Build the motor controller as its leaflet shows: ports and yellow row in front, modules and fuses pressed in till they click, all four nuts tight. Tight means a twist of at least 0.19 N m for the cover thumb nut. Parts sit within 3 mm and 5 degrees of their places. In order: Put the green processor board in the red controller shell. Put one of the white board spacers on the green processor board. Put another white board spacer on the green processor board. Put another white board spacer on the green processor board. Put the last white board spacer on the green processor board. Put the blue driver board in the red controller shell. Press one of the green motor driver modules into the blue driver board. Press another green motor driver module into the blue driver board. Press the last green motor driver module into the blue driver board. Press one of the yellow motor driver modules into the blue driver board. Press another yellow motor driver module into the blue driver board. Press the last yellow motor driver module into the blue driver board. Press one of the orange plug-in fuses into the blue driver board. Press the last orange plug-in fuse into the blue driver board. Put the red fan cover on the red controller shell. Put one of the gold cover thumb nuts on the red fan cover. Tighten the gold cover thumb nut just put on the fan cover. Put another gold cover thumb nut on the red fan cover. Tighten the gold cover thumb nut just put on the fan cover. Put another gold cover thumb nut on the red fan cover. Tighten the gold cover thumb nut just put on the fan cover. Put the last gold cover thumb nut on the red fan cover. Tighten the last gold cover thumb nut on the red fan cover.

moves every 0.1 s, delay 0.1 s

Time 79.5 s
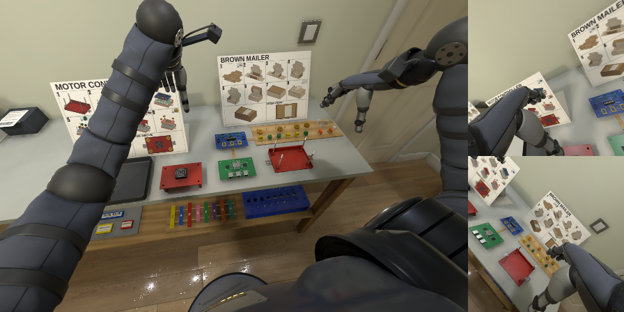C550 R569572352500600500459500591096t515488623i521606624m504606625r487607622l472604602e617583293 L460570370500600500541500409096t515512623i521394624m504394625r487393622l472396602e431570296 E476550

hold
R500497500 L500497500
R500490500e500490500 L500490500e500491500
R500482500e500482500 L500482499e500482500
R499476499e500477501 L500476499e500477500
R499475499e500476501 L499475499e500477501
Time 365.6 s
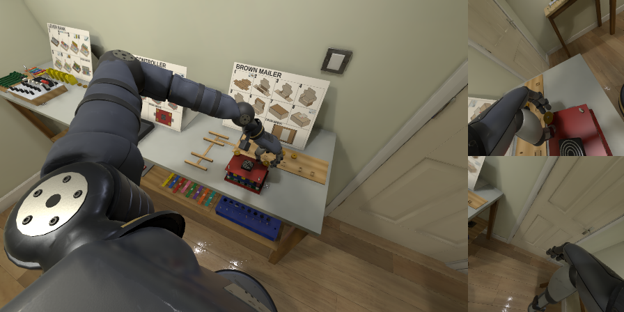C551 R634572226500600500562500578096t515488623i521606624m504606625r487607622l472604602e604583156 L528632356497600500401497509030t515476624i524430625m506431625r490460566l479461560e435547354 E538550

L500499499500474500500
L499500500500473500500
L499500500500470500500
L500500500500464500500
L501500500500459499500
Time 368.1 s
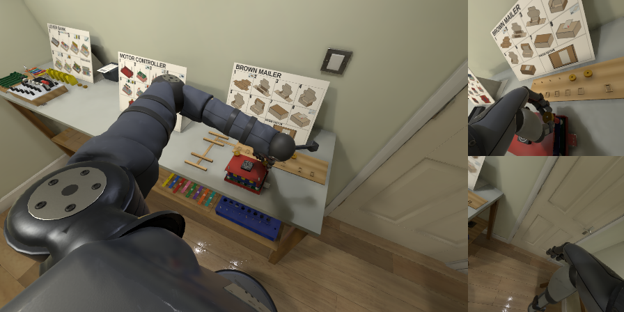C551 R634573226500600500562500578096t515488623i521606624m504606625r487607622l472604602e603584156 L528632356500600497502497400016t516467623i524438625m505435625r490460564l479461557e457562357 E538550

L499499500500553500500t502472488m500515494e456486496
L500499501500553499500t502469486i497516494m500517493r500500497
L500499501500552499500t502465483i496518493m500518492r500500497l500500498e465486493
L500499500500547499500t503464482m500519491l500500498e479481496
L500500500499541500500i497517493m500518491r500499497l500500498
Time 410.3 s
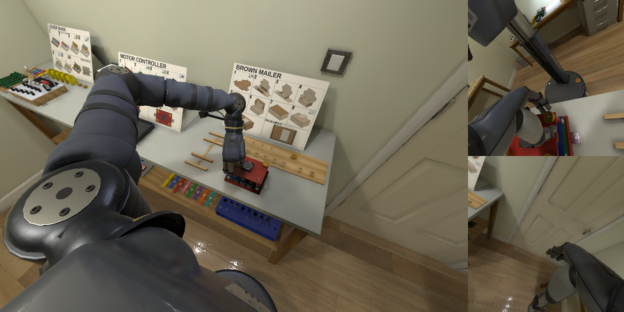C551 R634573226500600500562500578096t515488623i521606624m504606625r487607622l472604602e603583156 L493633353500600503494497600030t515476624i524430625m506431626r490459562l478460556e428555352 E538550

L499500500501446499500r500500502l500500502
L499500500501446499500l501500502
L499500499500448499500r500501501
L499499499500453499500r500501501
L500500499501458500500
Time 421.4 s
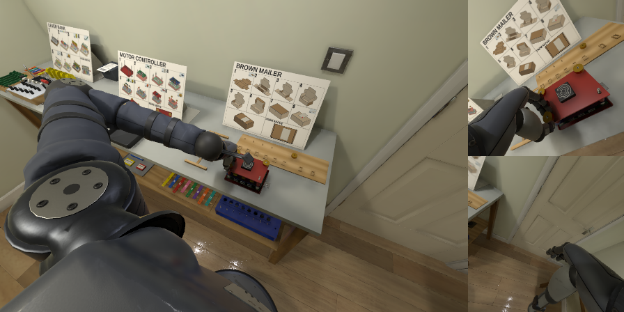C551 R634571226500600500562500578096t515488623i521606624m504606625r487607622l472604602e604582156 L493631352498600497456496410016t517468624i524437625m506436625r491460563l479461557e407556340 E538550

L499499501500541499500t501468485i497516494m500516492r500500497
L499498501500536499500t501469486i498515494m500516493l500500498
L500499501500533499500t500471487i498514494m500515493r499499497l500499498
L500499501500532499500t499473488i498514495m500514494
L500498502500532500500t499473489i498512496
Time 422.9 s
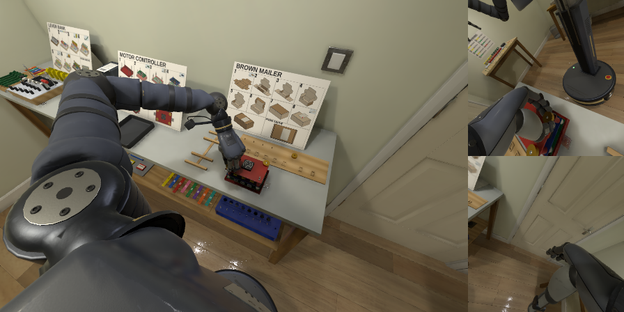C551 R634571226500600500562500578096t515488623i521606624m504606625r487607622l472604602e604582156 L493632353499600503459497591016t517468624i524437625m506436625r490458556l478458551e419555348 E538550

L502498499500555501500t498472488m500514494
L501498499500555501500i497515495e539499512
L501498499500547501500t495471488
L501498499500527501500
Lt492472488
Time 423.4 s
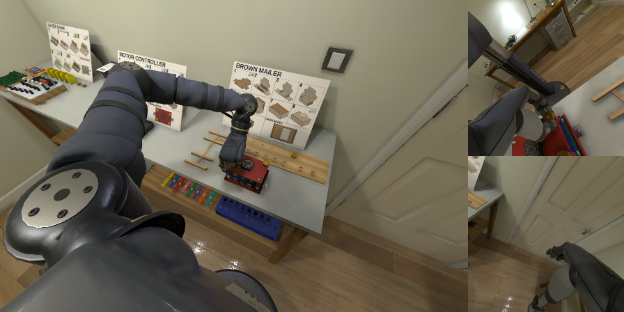C551 R634571226500600500562500578096t515488623i521606624m504606625r487607622l472604602e604582156 L493631353502600503550497586016t520468624i523435625m506438625r490457555l478458551e438554355 E538550

L498499500500502501500t497474489m500510495
hold
L498499500500508500500t498476490i499516494m500509496
L498499500500525500500
L498499500500534501500m500508496e515494503
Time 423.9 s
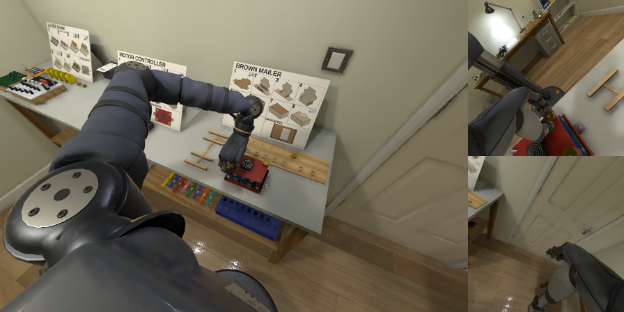C551 R634571226500600500562500578096t515488623i521606624m504606625r487607622l472604602e604582156 L494631353502600502560497580016t514467624i523435626m506439625r490457555l478458551e440554355 E538550

L498499501500523501500
Lt497474489m500508496
R498499501 Lt496473489i497517494m500509496
Lt496472488
Lt497483494i498510497m501506498
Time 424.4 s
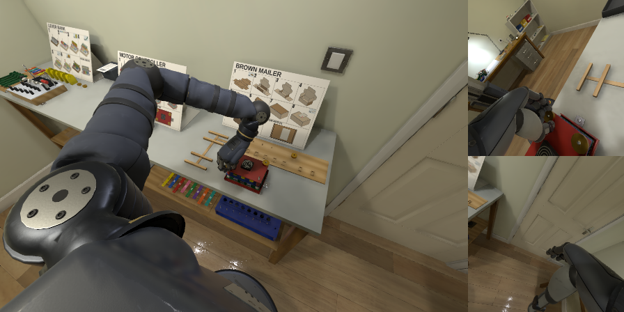C551 R634571226500600500562500578096t515488623i521606624m504606625r487607622l472604602e604582156 L494631353503600501581497558015t516467624i525435625m505439624r490457555l478458551e444553356 E538550

R500500499 Lt500497499i500502499m500501499
Lt500501500i500499500m500499500
R499499500 L498499501t500503500i500498500m500497500
Lt499503500i500496500m500496500
Lt499506500i500494500m501493500r500501501l500501501
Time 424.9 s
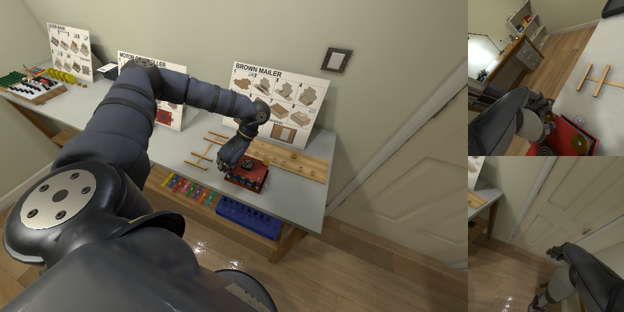C551 R634571226500600500562500578096t515488623i521606624m504606625r487607622l472604602e604582156 L494631353503600501582497558019t517470624i525434625m505438625r490457555l478458551e444553356 E538550

Lt499506500i500497500m501493500r500501502
Lt499504500i499500500r500501505l501502505
Li499501500m501498500r500501504l501501504
Lt499500500r500501507l501501506
hold
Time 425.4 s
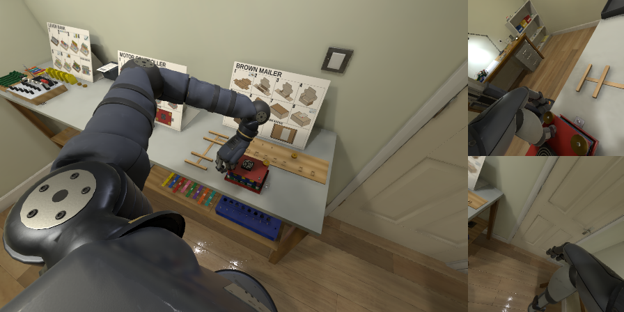C551 R634571226500600500562500578096t515488623i521606624m504606625r487607622l472604602e604582156 L493631353502600501582497557031t516476624i524430625m506430625r490458560l478460555e444553356 E538550

L500499500r500501505l500501504
Ll500500502
Ll500500501
L500495500
L500484500
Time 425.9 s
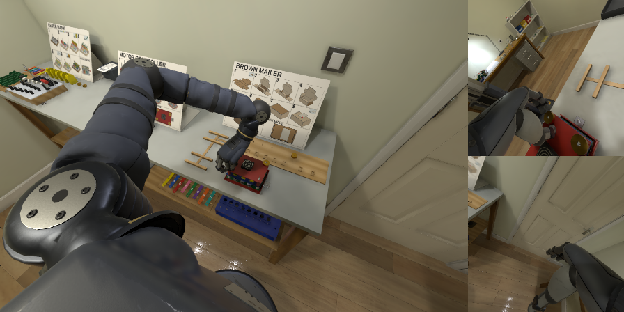C551 R634571226500600500562500578096t515488623i521606624m504606625r487607622l472604602e604582156 L494631353502600501582497557031t515476624i524430625m506430625r490460566l479461559e444552356 E538550

L505476502500494500500
L515477505500479500500
L525484509500467500500
L531492512499460500500e514501502
L533498513499457500500e511503502
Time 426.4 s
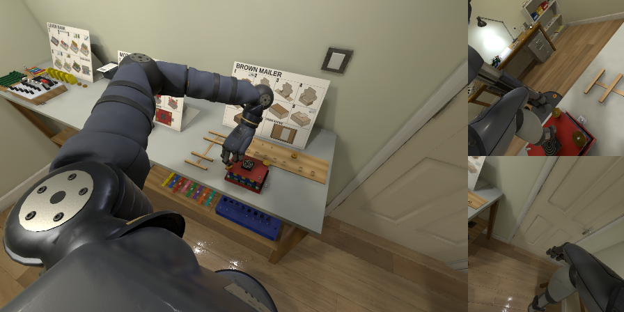C551 R634571226500600500562500578096t515488623i521606624m504606625r487607622l472604602e604582156 L499621355502600502564497577031t515476624i524430625m506430625r490460566l479461559e445550357 E538550

L533500513500457500500e508504501
L532500512500457500500e505503501
L533500513500457499500e502503500
L533500513500457499500e499503500
L533501513500456499500e497502500
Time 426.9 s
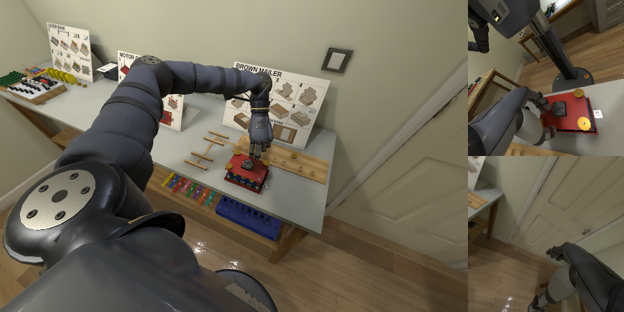C551 R634571226500600500562500578096t515488623i521606624m504606625r487607622l472604602e604582156 L517621362499600502490498599031t515476624i524430625m506430625r490460566l479461559e450552357 E538550

L532501513500456499500e495499500
L532500513500456499500
L533499512501457499500
L533500512501457499500
L532500512501457499500e504486500
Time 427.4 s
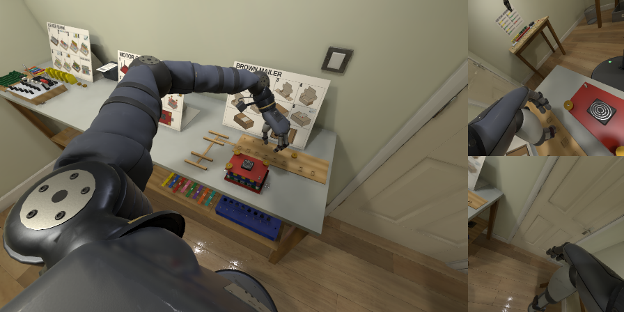C551 R634571226500600500562500578096t515488623i521606624m504606625r487607622l472604602e604582156 L534620369498600500422498562031t515476624i524430625m506430625r490460566l479461559e449551357 E538550

L532500512501458499500e511479500
L531500511501460499500e519472499
L527500509501464499500e527470498
L524500508501469499500e532464494
L522501507501472499500
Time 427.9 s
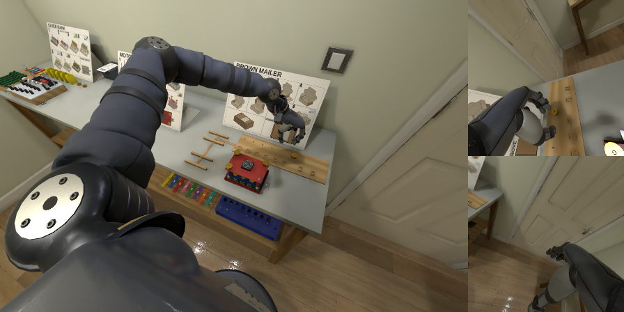C551 R634571226500600500562500578096t515488623i521606624m504606625r487607622l472604602e604582156 L551621375498600499400498492031t515476624i524430625m506430625r490460566l479461559e457541357 E538550

L519504507501474499500e541470489
L518506507501475500500e535486491
L517510507501477500500e524504496
L514519506501481500500e517524502
L510529505501486499500e509535505
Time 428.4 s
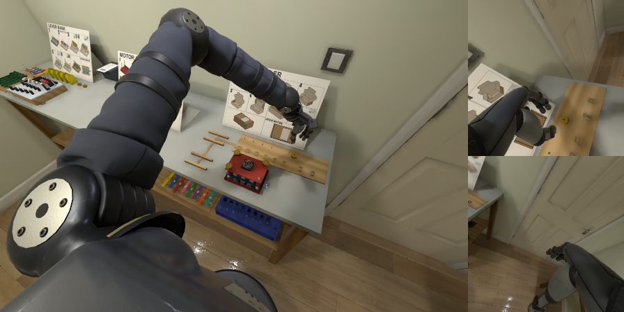C551 R634571226500600500562500578096t515488623i521606624m504606625r487607622l472604602e604582156 L561623379500600499415499448031t515476624i524430625m506430625r490460566l479461559e475531353 E538550

L505532503500492499500e504536505
L501529501500497500500e500533504
L500525500e498530503
L499521500e497525502
L499513500
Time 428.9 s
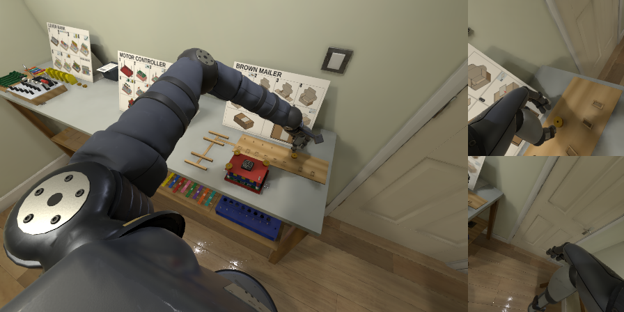C551 R634572226500600500562500578096t515488623i521606624m504606625r487607622l472604602e604582156 L564639380500600500423499437031t515476624i524430625m506430625r490460566l479461559e477549355 E538550

hold
hold
hold
L500507500
L500515500
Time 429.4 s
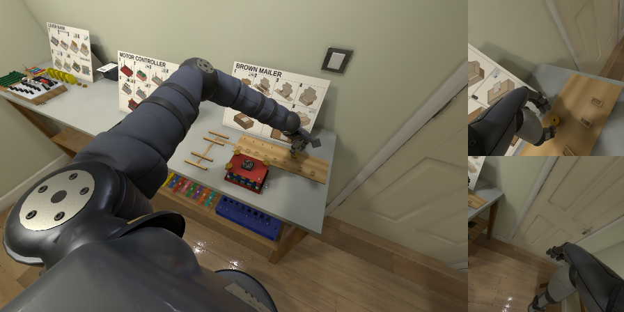C551 R634571226500600500562500578096t515488623i521606624m504606625r487607622l472604602e604582156 L564642380500600500423500437031t515476624i524430625m506430625r490460566l479461559e476552355 E538550

L500518500
L500514500
L500508500
hold
hold
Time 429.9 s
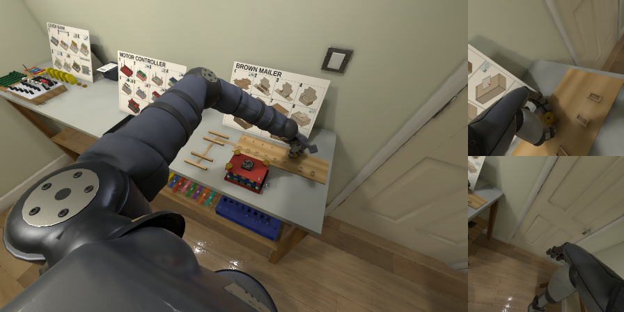C551 R634571226500600500562500578096t515488623i521606624m504606625r487607622l472604602e604582156 L564648380500600500423500437031t515476624i524430625m506430625r490460566l479461559e478557354 E538550

hold
Lt500496500i500504500m500503500
Lt500495500m500504500
Li500504500m500504500
Lt500496500i500504500m500504500
Lt500496500i500504500m500504500
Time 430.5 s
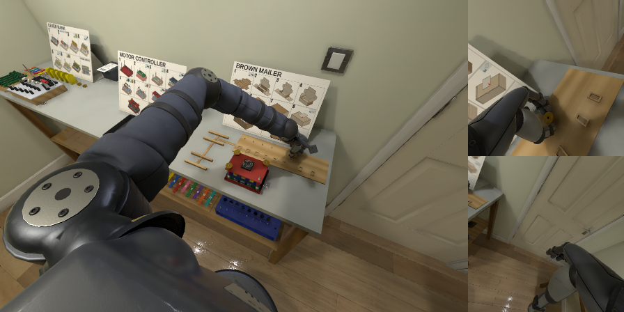C551 R634571226500600500562500578096t515488623i521606624m504606625r487607622l472604602e604582156 L564648380500600500423500437023t515472624i524434625m506434625r490460566l479461559e478557354 E538550

Lt500496500i500505500m500504500
Lt500498500i500501500m500501500
Lt500493498i499503499m500502499r500500499l500500499
Lt501487496i499505498m500504498r500500497l501500497
Lt501486496i499506498m499506498
Lt501486496i499508498m499508498r500500497
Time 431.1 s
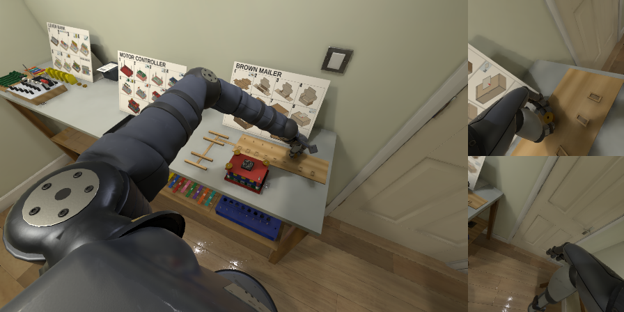C551 R634571226500600500562500578096t515488623i521606624m504606625r487607622l472604602e604582156 L564648380500600500423500437018t515469624i524436625m507435625r490460564l479461558e478557354 E538550

L500498500m500508497r500500497l501500498
L500489500l500500498
L499477499500499500500r500500497l500500498
Re500499500 L496464496500497500500r500500497l500500498e489475503
L491455491500494500500e485469503
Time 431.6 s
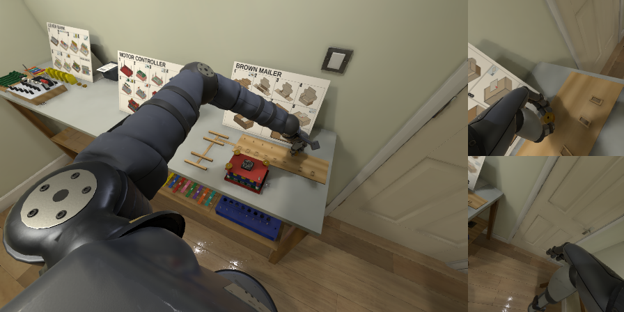C551 R634571226500600500562500578096t515488623i521606624m504606625r487607622l472604602e604582156 L564642379500600500423500436017t515469624i524437625m507436625r491460560l479461555e476554355 E538550

L483456484500488500500m499506498r499499497l500499498e478472503
L476463477500483500500e476477502
L471475473500479500500e480483501
L468486471500478500500r500499499l500499499e486488500
R500500500 L467495470499477501500
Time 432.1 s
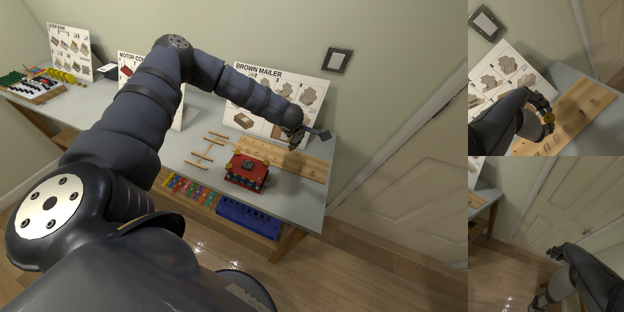C551 R634571226500600500562500578096t515488623i521606624m504606625r487607622l472604602e604582156 L552623369501600501444501417017t515469624i524437625m506436625r490459557l478460552e466541356 E538550

L467499470499477501500
L467501470500477501500r500498499l500499499
L467501470500476501500e502502500
L467501470499476501500e504501500
L467501470499477501500e504503500
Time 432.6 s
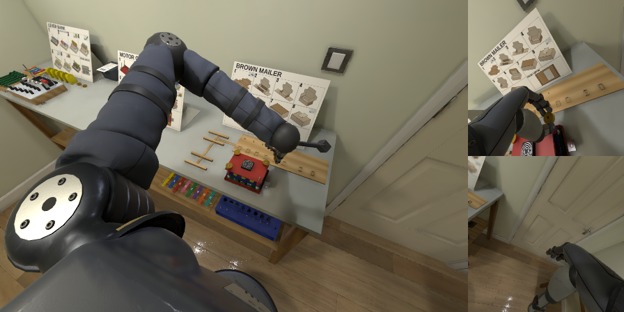C551 R634571226500600500562500578096t515488623i521606624m504606625r487607622l472604602e604582156 L535622353501600501483501401017t515469624i524437625m506436625r490457556l478458551e462540356 E538550

L468501470500478501500e504505501
L471503473500479501500e508508500
L479507481499485501500e507508500
L488511488499492501500
L495509495500496500500
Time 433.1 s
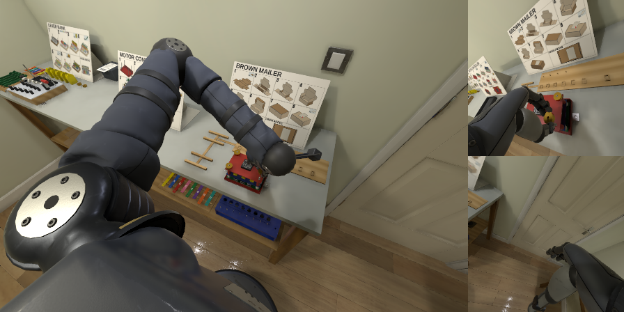C551 R634571226500600500562500578096t515488623i521606624m504606625r487607622l472604602e604582156 L521624341500600500517500401017t515469624i524437625m506436625r490457556l478458551e464543357 E538550

L499504498500499500500
hold
hold
L499501500
L499503500501500499500
hold
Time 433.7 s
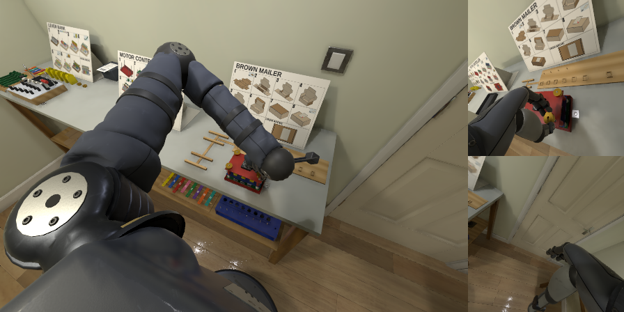C551 R634571226500600500562500578096t515488623i521606624m504606625r487607622l472604602e604582156 L520626340500600500518500402017t515469624i524437625m506436625r490457556l478458551e465545357 E538550

hold
hold
L500500500500500499500
L500501500499499498500
L500502500
L500503500
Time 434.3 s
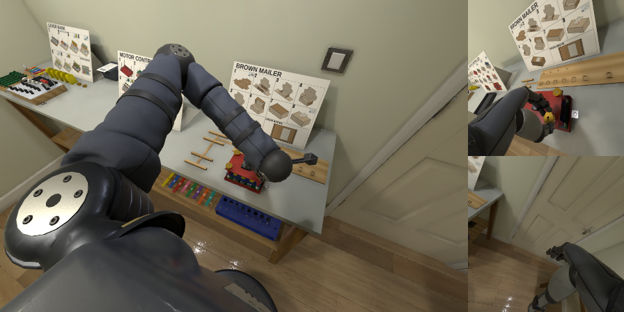C551 R634571226500600500562500578096t515488623i521606624m504606625r487607622l472604602e604582156 L520627340503600501519500402017t515469624i524437625m506436625r490457556l478458551e465546357 E538550

L500503500
L500503500
hold
hold
hold
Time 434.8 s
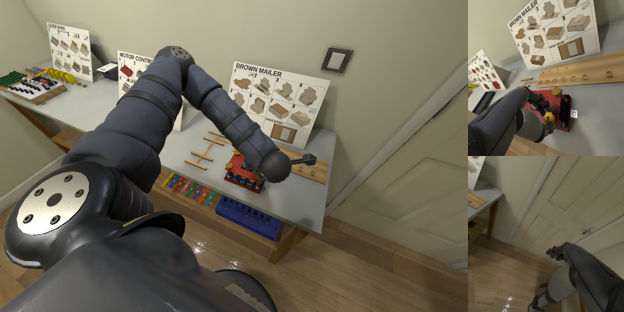C551 R634571226500600500562500578096t515488623i521606624m504606625r487607622l472604602e604582156 L520628340503600500519500402017t515469624i524437625m506436625r490457556l478458551e465547357 E538550

L500502500499501500500t503478492i498512496m500511495l501500501
L500504500497501499500t504470487i497516494m500515493
L499505500t504469487
L499504500t504469487i497517493m500516493
L500503500i497518493
L500502500500501500500i497517494l500500499
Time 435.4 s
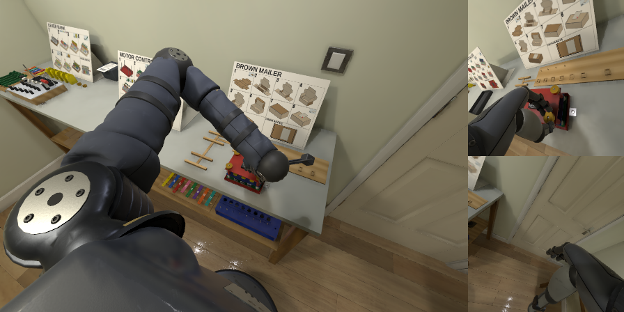C551 R634571226500600500562500578096t515488623i521606624m504606625r487607622l472604602e604582156 L520630340504600498518497402016t515468624i524438625m506437625r490457556l479458551e464548357 E538550

L500501500500507500500t504471488i497515495m499513495
L500501500500517500500t503472489i497514495
L501501500499533500500t503474490m499512495
L501501500499546500500t503475491i497513496m499511496e453499499
L500501500500553500500t503476492i497512496e436508496
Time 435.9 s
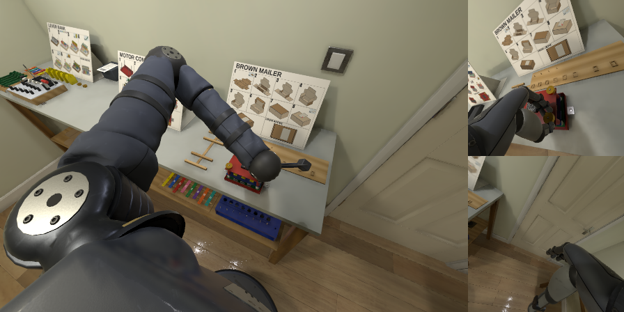C551 R634571226500600500562500578096t515488623i521606624m504606625r487607622l472604602e604582156 L520630340503600497493497400016t515469624i524438625m506437625r490457556l478458551e457546357 E538550

L500501500500555499500t503477492e434510490
L500501500500555499500i498512496m500510496
L500501500500554500500t502478492i499511496m501509496
L500501499500549500500
L500501499499543499500e501471497
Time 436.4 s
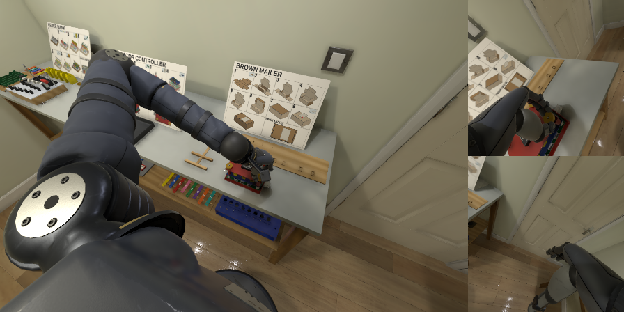C551 R634571226500600500562500578096t515488623i521606624m504606625r487607622l472604602e604582156 L520630340498600496414496449016t516469624i524438625m506438625r490457556l478458551e431546353 E538550

L500501499499537499500t502476491i498512496m500510496e518463500
L500501500500529500500t503474491i497512496m499511496e519472501
L500501500500522500500t503474490e511489501
L500501500500519500500e502504501
L500501500500519500500
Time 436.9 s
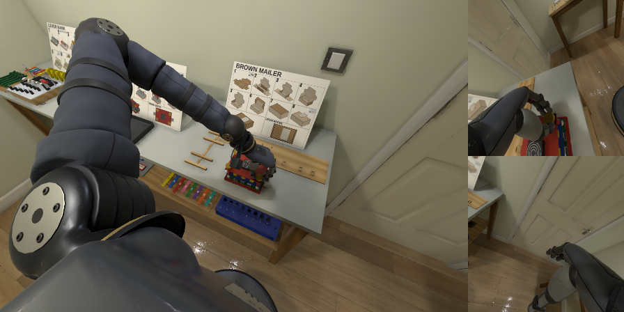C551 R634571226500600500562500578096t515488623i521606624m504606625r487607622l472604602e604582156 L520630340496600497400497508016t515469624i524438625m506438624r490457556l478458551e435534352 E538550

L500501500499519500500e492523502
L501501500499525500500e492533503
L500501500500534500500e497540503
L500501500500542500500
L500501500500548500500t502475491
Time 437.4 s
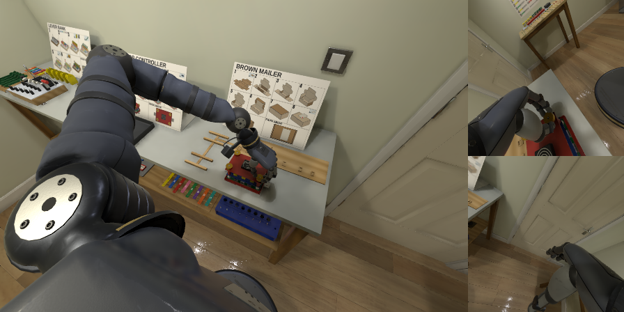C551 R634571226500600500562500578096t515488623i521606624m504606625r487607622l472604602e604582156 L520630340496600499414497550016t516469624i523438625m506438625r490457556l478458551e433547353 E538550

L501501499499552500500
L501501499499554500500e546505508
L500501499500554500500
L500501499501554501500t501476491
L500501499501554501500e546499501
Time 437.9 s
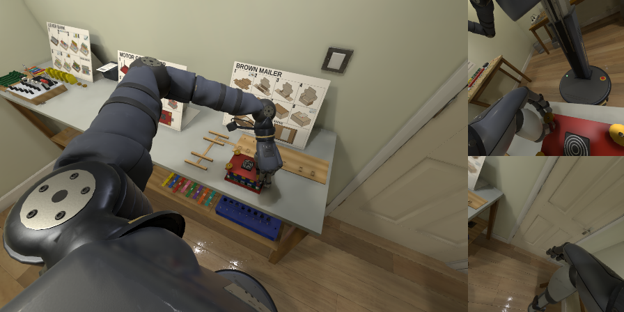C551 R634571226500600500562500578096t515488623i521606624m504606625r487607622l472604602e604582156 L520630340497600502488497599016t516469624i523438625m505438625r490457556l478458551e451553357 E538550

L500501499500555501500
L500501499500555501500e539496497
L500501499500554501500t500477492m501509497
L500501499501554500500e529490495
L500501499501555500500e526484494
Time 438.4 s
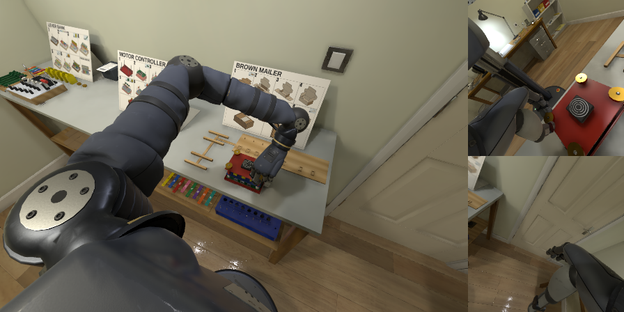C551 R634571226500600500562500578096t515488623i521606624m504606625r487607622l472604602e604582156 L520630340500600504576497564016t516469624i523438625m506438625r490457556l478458551e471551356 E538550

L500501499501551500500
L500500500501532501500t499478492i498512496m499509496
L500501500500513501500i498511496
L500501500500503500500
Lt500477492i498512496
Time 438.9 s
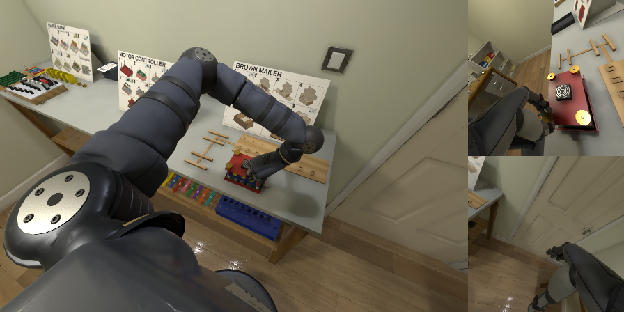C551 R634571226500600500562500578096t515488623i521606624m504606625r487607622l472604602e604582156 L520630340502600503600498502016t515469624i523438625m506438625r490457556l478458551e478546354 E538550

Lt500482494i499509497m500507497
L501502499498499500500t500494498i500503499m500503499
L501503500497498500500t500501500i500499500m500499500
L501502500498496500500t500503500i499498500m500498500
L501502500499490499500t500504500i499497500m500497500
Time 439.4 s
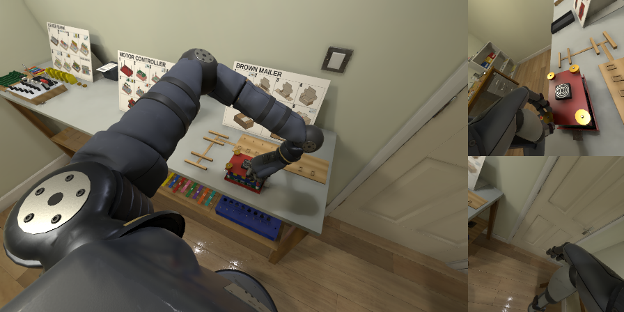C551 R634571226500600500562500578096t515488623i521606624m504606625r487607622l472604602e604582156 L521630340502600501600498503019t515470624i524436625m506436625r490457556l478458551e478547354 E538550

L501501500500473499500t500504500i499496500m500496500e493504502
L501500500500456500500t500505500i500496500m500495500r500502504l500502504
L500500501500448500500t500503500i500496500m501497500r500501504l500501503e478509505
L499500501500446500500i500498500r500502507l501502506e471507506
L499500501499445500500i501500500l500501503e467504505
